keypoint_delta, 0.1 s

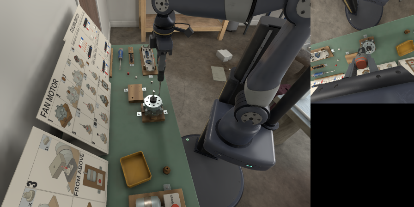R 40 392 554, 0 100 0, 16 0 -99, 30. Base. Camera 652, 4 75 67, 100 -5 0

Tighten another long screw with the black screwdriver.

R501501497486500486513500515 B500500500
